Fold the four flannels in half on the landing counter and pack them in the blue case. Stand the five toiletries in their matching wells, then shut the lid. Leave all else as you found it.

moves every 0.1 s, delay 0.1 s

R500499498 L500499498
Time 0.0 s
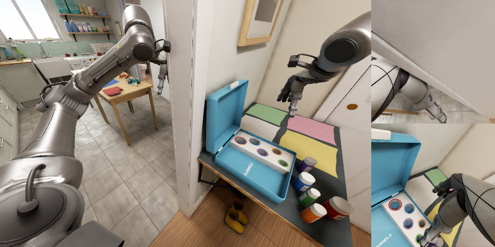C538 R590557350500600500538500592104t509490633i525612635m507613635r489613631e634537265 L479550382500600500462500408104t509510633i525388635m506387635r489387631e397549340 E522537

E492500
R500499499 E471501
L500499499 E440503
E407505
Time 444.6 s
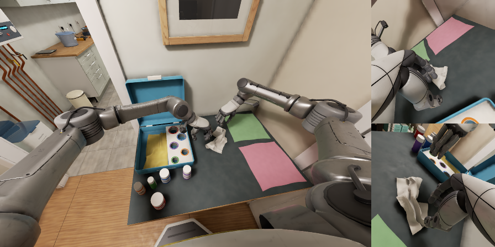C547 R559642384499600500408499460033t515527634i525575635m506576635r489576631e613572319 L517632348500600500401500484039t514477634i525422635m507421635r488420631e413574315 E488546

R503507497500484499500
R502507497500485500500
R502507497500485500500
R502507497500485499500
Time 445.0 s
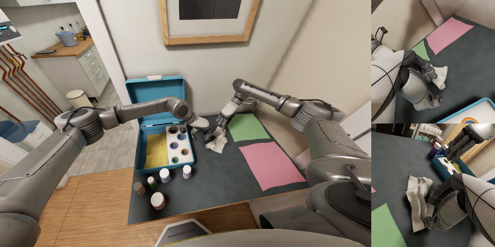C547 R560645384499600499421499439032t515527634i525574635m506574635r489575631e607575323 L517632348500600500401500484039t514477634i525422635m507421635r488420631e413574315 E488546

R502507497500485499500
R502507497500484500500
R502508497500484500500
R503507498500486499500
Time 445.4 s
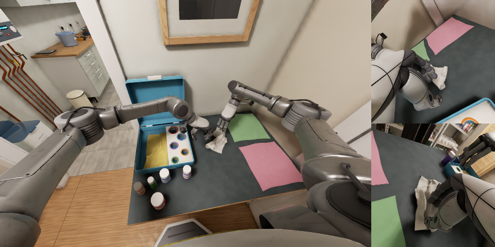C547 R562649383499600499438498422032t515527634i525574635m506574635r489575631e601577326 L517632348500600500401500484039t514477634i525422635m507421635r488420631e413574315 E488546

R502506498500487499500
R501504498500489499500
R500503497500492499500
R501501497500495500500
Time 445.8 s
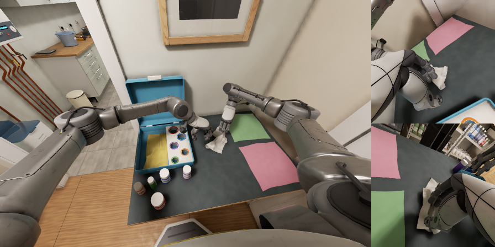C547 R563652383499600498454498411032t515527634i525574635m506574635r489575631e596579329 L517632348500600500401500484039t514477634i525422635m507421635r488420631e413574314 E488546

R500500498
hold
hold
hold
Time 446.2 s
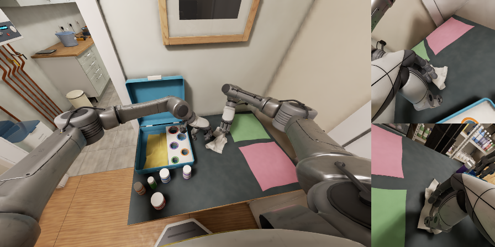C547 R563653383499600498459498409032t515527634i525574635m506574635r489575631e595579329 L517632348500600500401500484039t514477634i525422635m507421635r488420631e413574315 E488546

Le501485504
Re495497504 Le504465508
Le505456509
Le510458508
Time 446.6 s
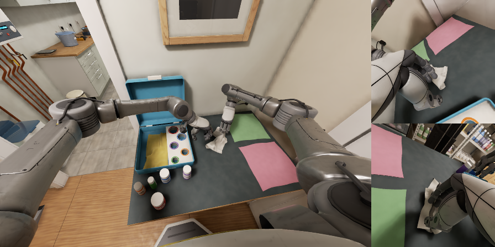C547 R563653383499600498458498409032t515527634i525574635m506574635r489575631e595578329 L518632348500600500401500484039t514477634i525422635m507421635r488420631e414566316 E488546

Le512463506
L499498498e512466504
Re494500503 Le513471502
Le512475501
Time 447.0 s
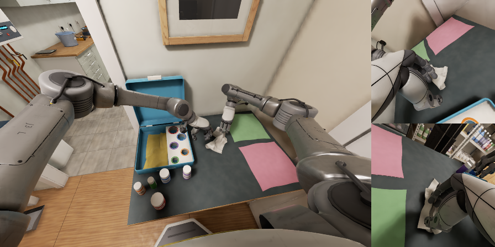C547 R563653383499600498458498409032t515527634i525574635m506574635r489575631e595578329 L517632348500600500401500484039t514477634i525422635m507421635r488420631e418548319 E488546

Le514480501
Le511482500
Le511486500
Le511489500
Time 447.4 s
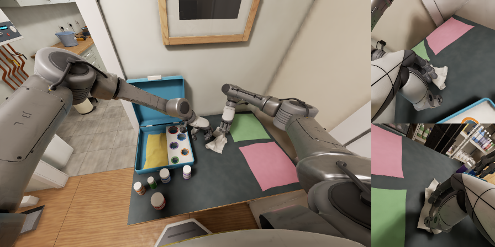C547 R563653383499600498458498409032t515527634i525574635m506574635r489575631e595577329 L517632348500600500401500484039t514477634i525422635m507421635r488420631e424536319 E488546

Le510490500
Le508490499
hold
L499499499e503499500
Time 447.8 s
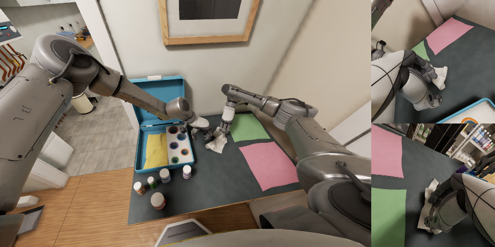C547 R563653383499600498458498409032t515527634i525574635m506574635r489575631e595577329 L517632348500600500401500484039t514477634i525422635m507421635r488420631e428530319 E488546

Le503502501
hold
hold
R501500498500497500500
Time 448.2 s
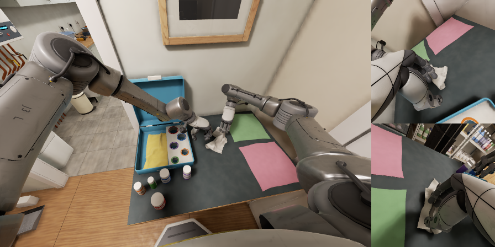C547 R563653383499600498458498409032t515527634i525574635m506574635r489575631e595578329 L517632348500600500401500484039t514477634i525422635m507421635r488420631e429529319 E488546

R502502498501495500500
R502504498501493500500
R502507497500492499500
R501509497500492499500
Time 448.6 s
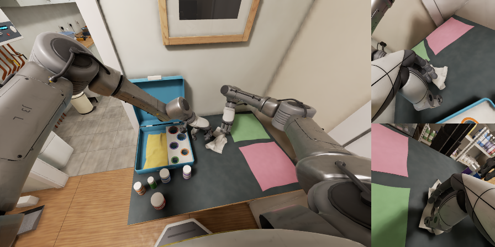C547 R564655382499600499466499406032t515527634i525574635m506574635r489575631e594578330 L517632348500600500401500484039t514477634i525422635m507421635r488420631e429529319 E488546

R500509498500493500500
R499508498
R499508498
R499506498
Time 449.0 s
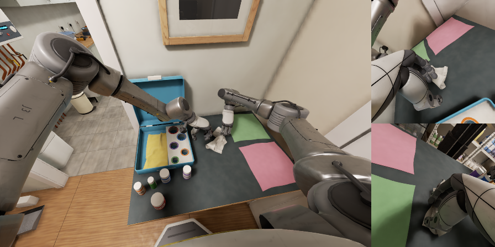C547 R565660382499600498474498404032t515527634i525574635m506574635r489575631e591581330 L517632348500600500401500484039t514477634i525422635m507421635r488420631e429529319 E488546

R499504498
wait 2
Rm500501501
hold
Rm501502501
R499500498
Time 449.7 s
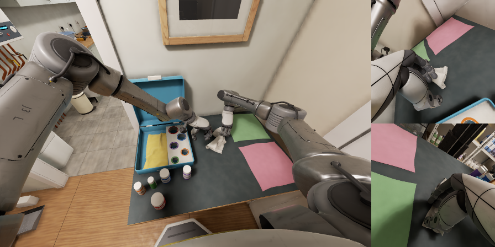C547 R565661382499600498474498404031t515527634i525574635m506574635r489575631e590582331 L517632348500600500401500484039t514477634i525422635m507421635r488420631e429529319 E488546

R499501498
R499501498
R499501498m500502501
hold
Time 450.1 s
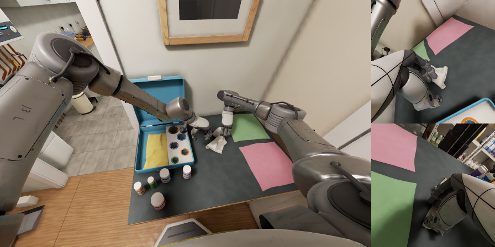C547 R565662382499600498474498404031t515527634i525574635m507574635r489575631e590582331 L517632348500600500401500484039t514477634i525422635m507421635r488420631e429529319 E488546

R499501498
R499502498m499503501
hold
R499502499
hold
R499502498501500499500
Rm500503502
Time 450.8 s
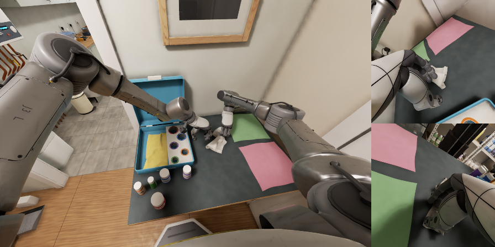C547 R565662383499600498474498404031t515527634i525574635m506574635r489575631e589583331 L517632348500600500401500484039t514477634i525422635m507421635r488420631e429529319 E488546

hold
hold
R498502497t500503500i500497500m500499501r500497500
R498502496t501505500i500495500m500497501r500495500
R498502495i500495500m500497501r500495500
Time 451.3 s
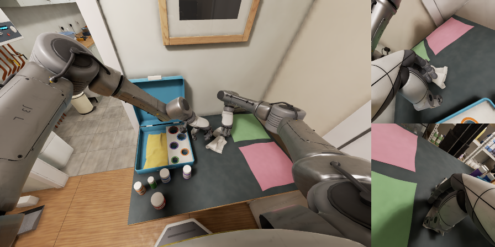C547 R565662382500600499474499403030t515527634i525574635m507573634r489574631e590582331 L518632348500600500401500484039t514477634i525422635m507421635r488420631e429529319 E488546

R498502495t501505500i500495500m500497501r500495500
R498502496t501505500i500495500m500497501r500495500
R498502495500500500500t501506500i500495500m500497501r500495500
R498503495t500501500i500495500m500496501r500495500
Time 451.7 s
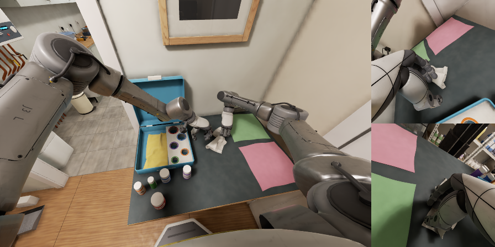C547 R564662381500600499474499403022t515529635i525567635m507569635r489568631e591582330 L517632348500600500401500484039t514477634i525422635m507421635r488420631e429529319 E488546

R498503495t500501499i500495500m500497501r500495500
R498503495i500494500m500496501r500495500
R498503495i499494500m500496501r500495500
R498502495i499494500m500497501r500495500
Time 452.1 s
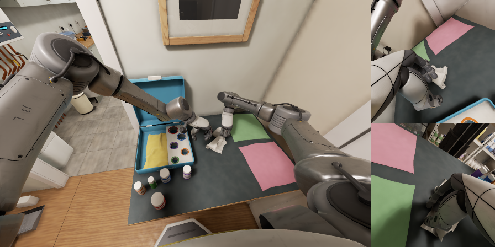C547 R564662380500600499474499403019t515527635i525560636m507563634r489561631e593583329 L517632348500600500401500484039t514477634i525422635m507421635r488420631e429529319 E488546

R498502496i500494500m500502501r500495500
Rt501506499m500501501r500495500
R498502497t502515497i499495498m500499500
Rt503523494i498493496m500496499r500497500
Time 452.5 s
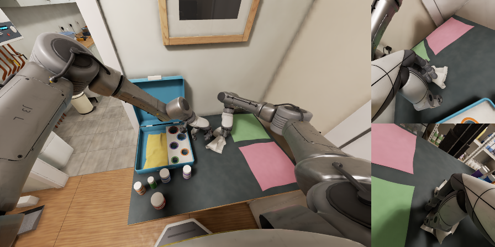C547 R564662379500600499474499403015t514526635i525553635m507560634r489555632e594583329 L517632348500600500401500484039t514477634i525422635m507421635r488420631e429529319 E488546

R499502497t503526492i498492496m500494498
Rt502519494i499495497r500498500
Rt501517495i498494497m499497500
R500500499t501517494m499498500
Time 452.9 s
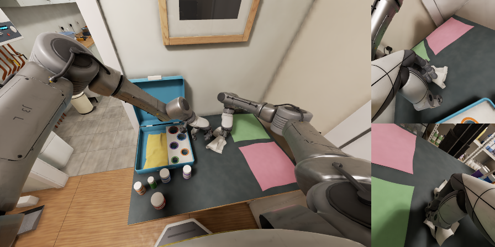C547 R563663378500600499474499403000t517539632i524547633m507554632r489552632e594583328 L517632348500600500401500484039t514477634i525422635m507421635r488420631e429529319 E488546

R500498500t501517494i497492496m500497500
R500496501500501500500t501515494i497489495
R501493502499502500500t501515495i498488495
R501490502499502500500t501515495
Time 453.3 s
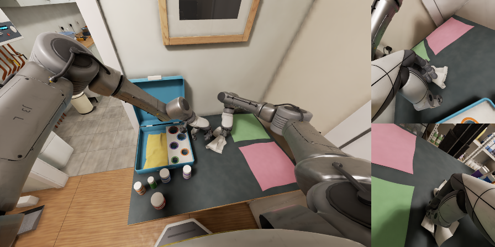C547 R564662379499600499474499404000t517542632i522552635m506552632r489552632e594583329 L517632348500600500401500484039t514477634i525422635m507421635r488420631e429529319 E488546

R501491502499502500500t501516495
R500494501t501516494m500498500
Rt501516494
Rt501517493i496490495m500497499
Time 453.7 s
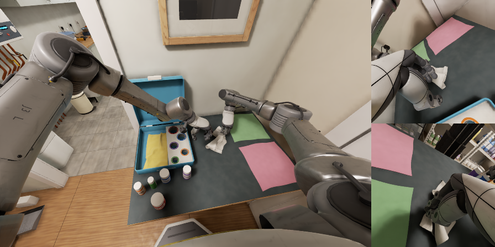C547 R564659380499600497471497404000t517543633i526550634m506552633r489552632e593581329 L517632348500600500401500484039t514477634i525422635m507421635r488420631e429529319 E488546

Rt501517493
Rt501517494
R499498498t501517494
R499495498500502500500t500510496i496496498m500502500r500504500
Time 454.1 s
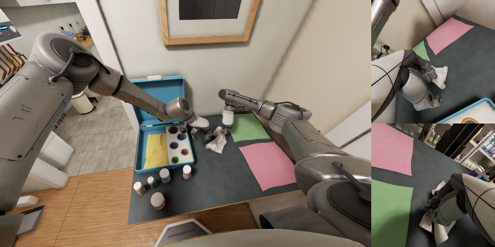C547 R564659380499600497471497404000t518544633i527550634m507551633r489552632e593581329 L517632348500600500401500484039t514477634i525422635m507421635r488420631e429529319 E488546

R499492498500504500500t499497500i498508501m501512502r500513501
R499487497501506500500t497485501i499519501m501521502r500516500
R498483497501508500500t497483502i499521501m499517502r500518499
R498482497501511500500i499516500m499511500r500512499
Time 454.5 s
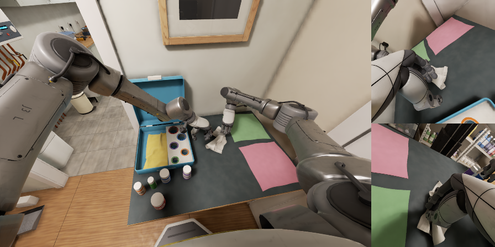C547 R564655380499600498464498407014t516535633i526563635m508567635r489566632e596580328 L517632348500600500401500484039t514477634i525422635m507421635r488420631e429529319 E488546

R498484498500513500500
R497488499500513500500
R496493499500514500500
R496495500500515500500
